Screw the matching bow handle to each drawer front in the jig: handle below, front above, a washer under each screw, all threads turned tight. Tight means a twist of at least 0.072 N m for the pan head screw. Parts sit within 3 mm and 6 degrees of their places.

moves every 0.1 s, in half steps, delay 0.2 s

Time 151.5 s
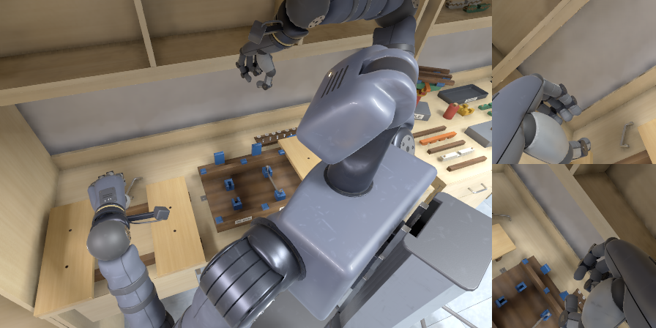C546 R507589397500600500432500574010t518529606i518565608m506543574r490540566l478539559e589555427 L423646361478582553531558424031t515476625i521430625m504430625r488430622l473428609e462685279

R500540500e500542500 L500540500e498540499
R500542500e500542500 L501542498e500542500
R502544501e500544500 L500544500e500544500
R502544501e500544500 L500544500e500544500
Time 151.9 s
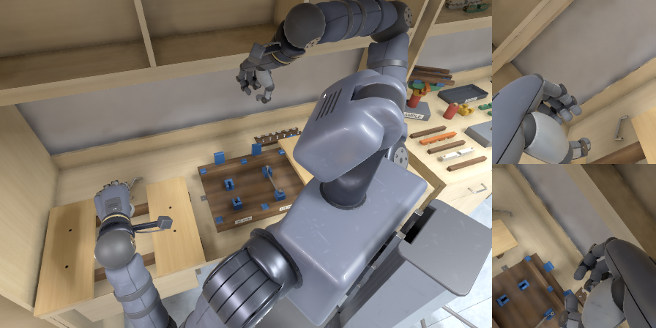C546 R507600397500600500432500574010t518529606i518565608m506543574r490540566l478539559e588566427 L423656361478582553531558424031t515476625i521430625m504430625r488430622l473428609e462696279

R500542500e500542500 L500542500e498542499
R500542500e500542500 L500542500e500542500
R500540500e500542500 L500540500e498542501
R500542500e500542500 L500542500e499542502
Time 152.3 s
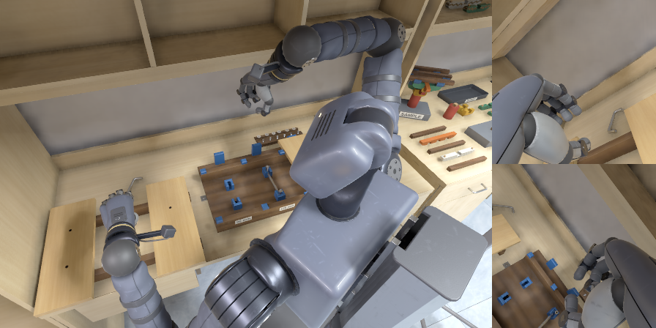C546 R507609397500600500432500574010t518529606i518565608m506543574r490540566l478539559e589575427 L423665361478582553531558424031t515476625i521430625m504430625r488430622l473428609e462705279

R500542500e500542500 L502542501e500542500
R500542500e500542500 L500544500e501542498
R500540500e500542500 L500540500e496540501
R500532500e499540498 L500532500e490538505
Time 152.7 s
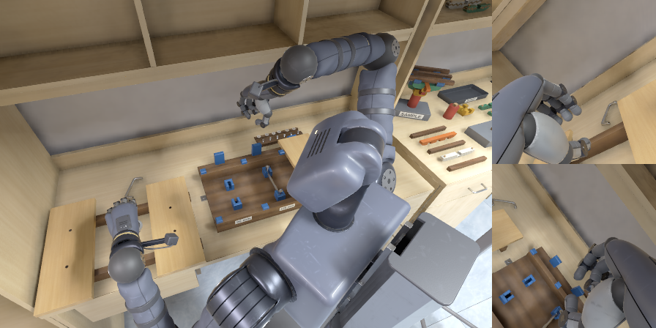C546 R507618397500600500432500574010t518529606i518565608m506543574r490540566l478539559e589584427 L423674361478582553531558424031t515476625i521430625m504430625r488430622l473428609e462714279

R500522500e499530496 L500520500e488528507
R501512498e501516498 L501512498e493514502
hold
hold
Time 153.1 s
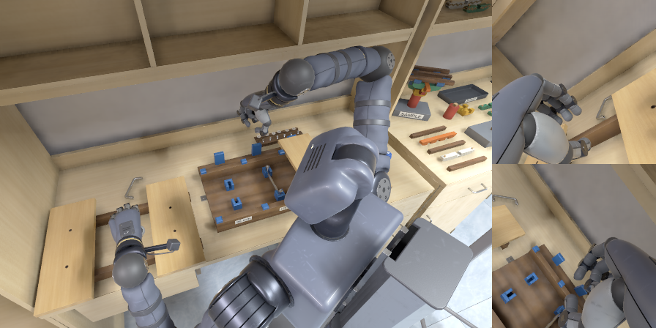C546 R507623397500600500432500574010t518529606i518565608m506543574r490540566l478539559e589590426 L422679361478582553531557424031t515476625i521430625m504430625r488430622l473428609e461720279

hold
hold
R499500502
L500500500t500501500i500498501m500501500
Lt500508501i499490502m500508496r500505498l500501500
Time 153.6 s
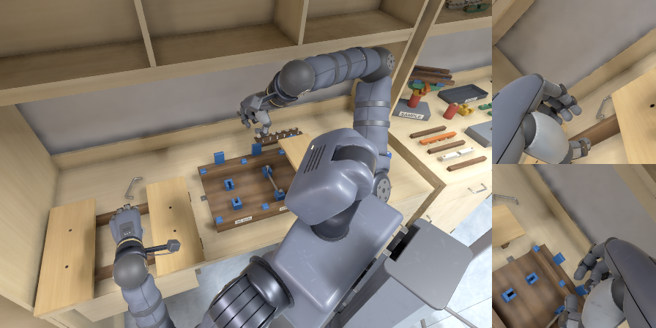C546 R507623397500600500432500574010t518529606i518565608m506543574r490540566l478539559e589590426 L423679361478582553531557424031t515476625i521430625m504430625r488430622l473428609e461720279

Lt500521502i497477502m500519479r501521485l502514495
Lt500530499i495473499m501525460r502528467l506529480
Lt500527497i495475496m502516459r502523454l506530463
Lm501504476r501509461l504517459
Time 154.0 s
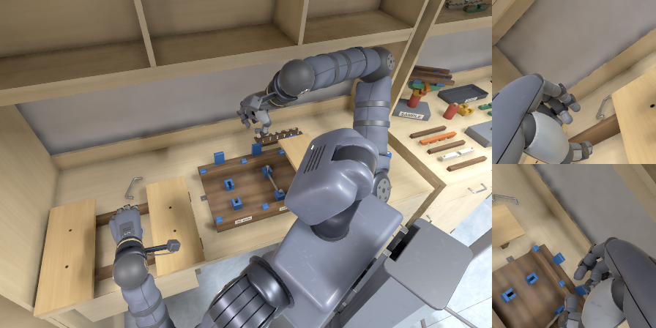C546 R507623397500600500432500574010t518529606i518565608m506543574r490540566l478539559e588591426 L423679361478582553531557424046t515490627i519413628m504446611r488445612l474438607e461720279

Lt500508498m500502491r501501482l501505474
Lm500500495r500500495
Lr500500498
Ll500500498
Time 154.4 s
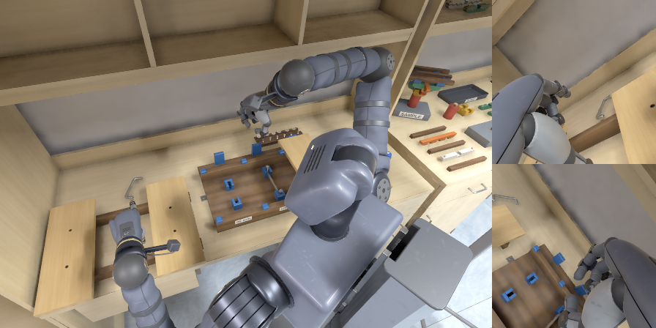C546 R507623397500600500432500574010t518529606i518565608m506543574r490540566l478539559e588591426 L423679361478582553531558424071t515511623i515394624m506456579r490461569l479462565e461720279

hold
Lr500499499
Ll500499499
hold
Ll500499499
Ll500500499
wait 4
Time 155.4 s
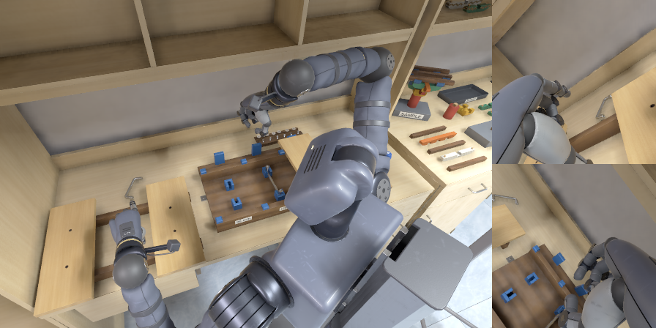C546 R507623397500600500432500574010t518529606i518565608m506543574r490540566l478539559e588591426 L423679361478582553531558424072t515512623i515394624m506456575r490460566l478461560e461720279

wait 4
L502500501
L503498505501500498500
L507498512501502496500
L512496524500506492500
L519492535501508488500e476488518
L525490543500510485500e471484521
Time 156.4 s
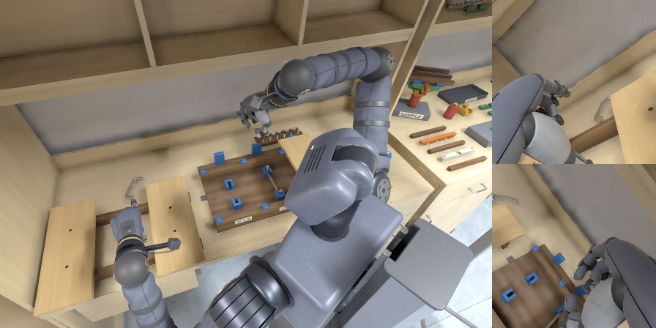C546 R507623397500600500432500574010t518529606i518565608m506543574r490540566l478539559e588591426 L424679363481582554531557424072t515512623i515394624m506456575r490460566l478461560e459720281

L532488549499512483500e467482528
L538488555497514482500e463478535
L545488561495514480500e458472538
L549488562494512477500e455466541
